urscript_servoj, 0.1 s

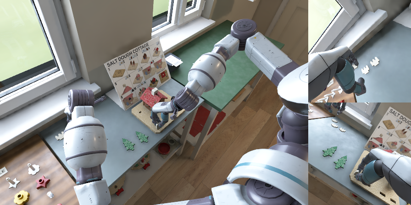R joints 126 31 -113 127 47 -69 104, 587 40 61, -11 9 -99, 99 11 -10, 2, tips 24 51 152, 29 74 153, 6 71 152. L joints 81 44 -39 93 40 -93 25, 821 368 106, -20 19 -96, -98 -5 19, 33, tips 23 -22 138, 23 -95 140, 9 -55 93. Torso joints 393. Base. Camera 226 533 926, 42 -50 -75, -72 -69 6
servoj([2.1979, 0.5396, -1.9781, 2.2089, 0.8272, -1.2088, 1.8162]) # right
rq_move(252) # right
set_thumb([0.024, 0.051, 0.152]) # right
set_index([0.029, 0.074, 0.153]) # right
set_middle([0.006, 0.071, 0.152]) # right
servoj([1.4153, 0.7758, -0.6807, 1.6232, 0.6995, -1.6152, 0.4287]) # left
rq_move(185) # left
set_thumb([0.023, -0.022, 0.138]) # left
set_index([0.023, -0.095, 0.140]) # left
set_middle([0.009, -0.055, 0.093]) # left
set_torso([0.393])
set_base([0.000, 0.000, 0.0000])

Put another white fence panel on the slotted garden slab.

rq_move(255) # right
set_thumb([0.025, 0.070, 0.145]) # right
set_index([0.030, 0.062, 0.149]) # right
set_middle([0.006, 0.063, 0.149]) # right
servoj([1.4141, 0.7516, -0.6679, 1.5893, 0.6331, -1.6510, 0.5684]) # left
rq_move(184) # left
set_thumb([0.023, -0.021, 0.138]) # left
set_base([0.000, 0.000, 0.0003])
